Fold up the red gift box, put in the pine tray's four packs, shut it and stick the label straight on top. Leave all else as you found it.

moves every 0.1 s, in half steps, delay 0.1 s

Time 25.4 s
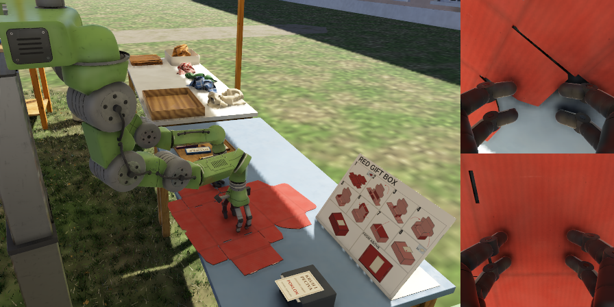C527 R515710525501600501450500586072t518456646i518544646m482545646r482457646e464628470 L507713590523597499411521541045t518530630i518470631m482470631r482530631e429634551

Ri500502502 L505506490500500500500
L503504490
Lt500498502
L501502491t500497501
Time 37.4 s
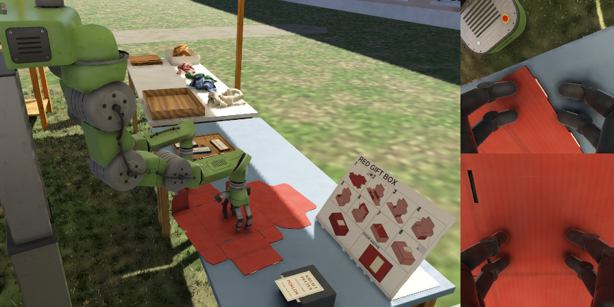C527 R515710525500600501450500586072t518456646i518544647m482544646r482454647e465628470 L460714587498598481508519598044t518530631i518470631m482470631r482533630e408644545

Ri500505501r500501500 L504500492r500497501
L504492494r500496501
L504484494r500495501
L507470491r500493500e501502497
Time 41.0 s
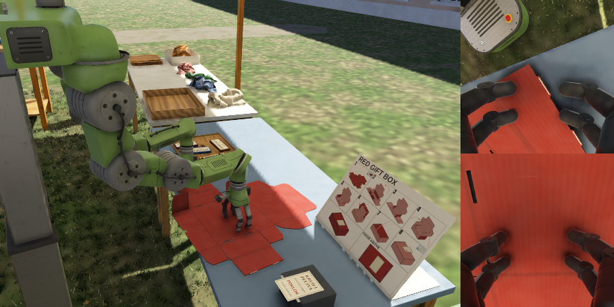C527 R515710525500600501450500587073t518456646i518545647m482544646r482456646e465628470 L461711586498598479508521598045t519530631i518470631m482470631r482536633e408645545

L517450471r500490497
L520450465r500497499
L524454460r500502500
L511472483
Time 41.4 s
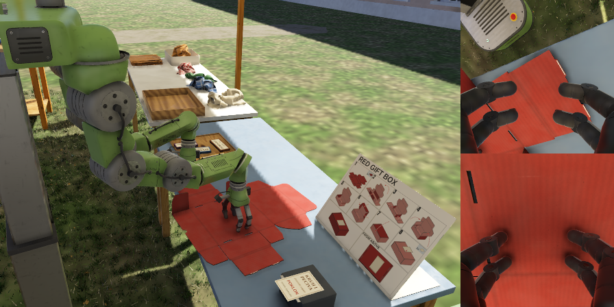C527 R515710525500600501450500587073t518456646i518545647m482544646r482457647e465628470 L464700580498598480509520598045t518530631i518470631m482470631r482527630e408644543

Rr500504500 L484500527
Ri500494500 L467538556
L467580556r500501500
Rr500503500 L477582538
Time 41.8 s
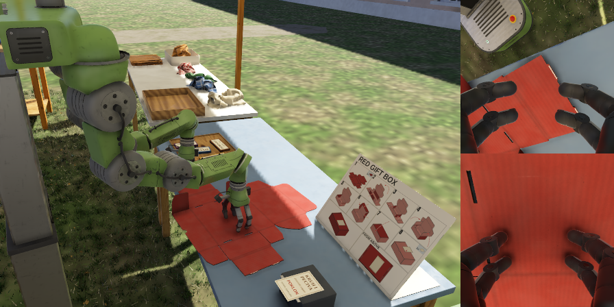C527 R515710525500600501450499587073t518456646i518545646m482544646r482457646e465628470 L461704586498598479509522597045t518531631i518470631m482470631r482530631e408643545

Rr500503501 L489544517
Ri500495501
L501500497
hold
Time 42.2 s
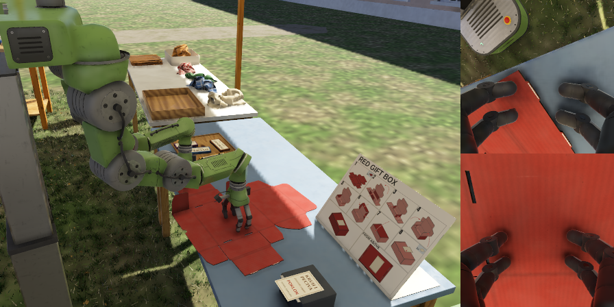C527 R515710525501600501450500587072t518456646i518544646m482544646r482456646e464628470 L459712590498598478509522597045t518531631i518470631m482470631r482530631e408644547

hold
hold
hold
Rr500503501 L501498497
hold
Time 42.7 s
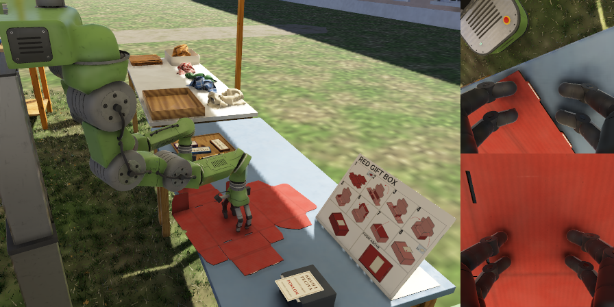C527 R515710525501600501450500587072t518456646i518544646m482544646r482456646e464628470 L459712590498598479509521597045t518531631i518470631m482470631r482530631e408644547

hold
Rr500502501
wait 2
Ri500495501 L503502497
L504504494
L504510492
Ri500495501 L504514492502500499500
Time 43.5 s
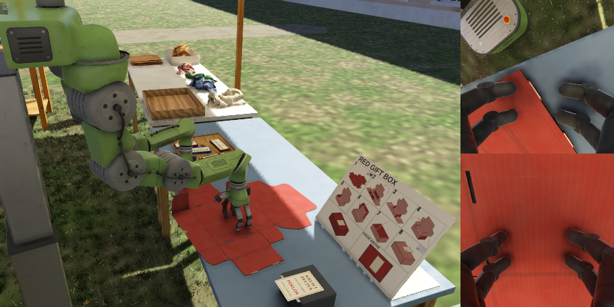C527 R515710525501600501450500587072t518456646i518544646m482544646r482456647e464628470 L460713589498598479509521597045t518531631i518470631m482470631r482530631e408644547

Ri500495501r500502501 L505510490
Ri500496501 L506506487
Ri500496501 L506506487
Ri500496501r500501501 L505506490
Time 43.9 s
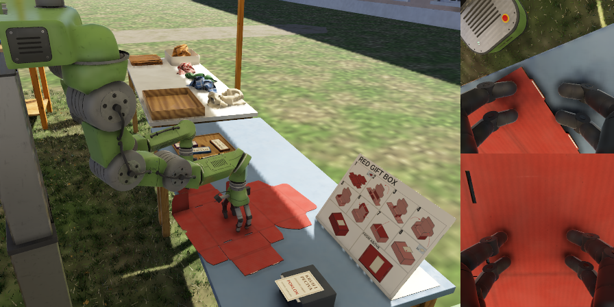C527 R515710525501600501450500587072t518456646i518544646m482544646r482456647e464628470 L461714588499598480509520598044t518530630i518470631m482470631r482530630e408645546

Ri500496502 L501504491r500501501
L501502491
Lt501501501
L502500493
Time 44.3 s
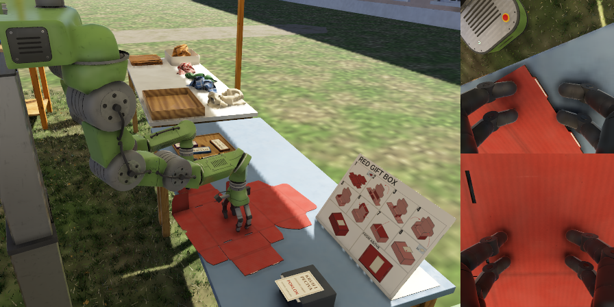C527 R515710525500600501450499587071t518456646i518543647m482544646r482456647e465627470 L461714587499598480509520598045t518530630i518470631m482470631r482532630e408645545

Ri500497501 L501492496
L502484495
L504470492t499500500r500497500
L506458487
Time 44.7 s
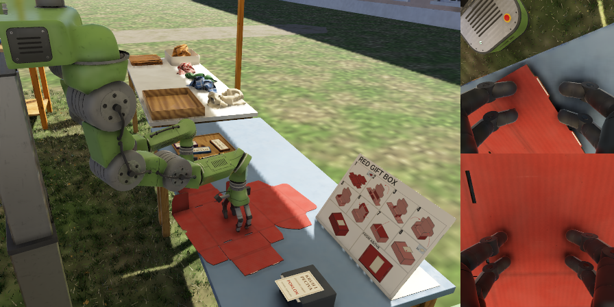C527 R515710525500600501450499587071t518456646i518543647m482544646r482456647e465627470 L461711587498598480509520598045t519531631i518470631m482470631r482533632e408645545

Ri500498500 L513450478r500495499
L518448468
L526450459498502501500r500492498
L526460459r500491498
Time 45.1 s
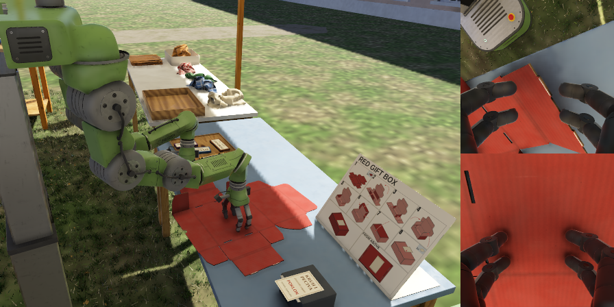C527 R515710525501600501450500587071t518456646i518543647m482544646r482455647e465628470 L463701583499598481508519598045t518531631i518470631m482470631r482535632e407644543

Ri500500501 L502488495r500491498
Rr500502500 L475522538r500492498
L466566554r500493498
Ri500499501 L473592548
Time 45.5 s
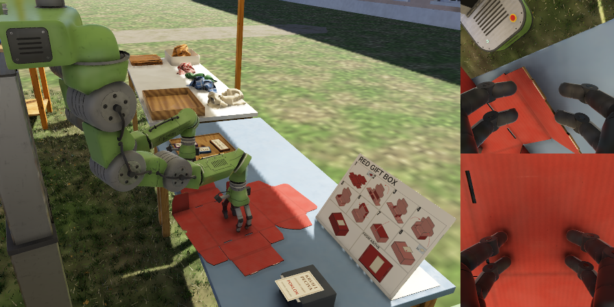C527 R515710525501600501450500587072t518456646i518544646m482544646r482456647e465628470 L462701585498598480509521597045t518531631i518470631m482470631r482528630e408643544

L482568528r500499500
Rr500501501 L493524509r500504501
Ri500500501r500501501 Lr500505502
hold
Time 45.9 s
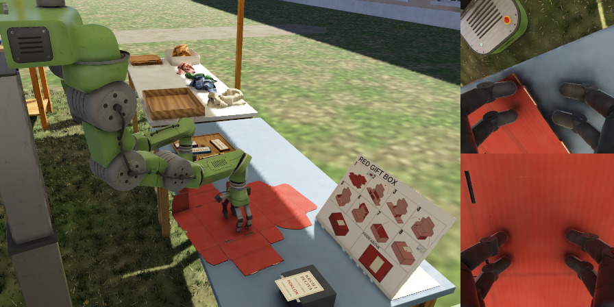C527 R515710525500600501450500587071t518456646i518543646m482544646r482456646e464628470 L459712590498598479509521597045t518531631i518470631m482470631r482527630e408644547

L501500497
Ri500500501 L506506492r500501500
L510512481502500499500
Ri500501501 L516508473
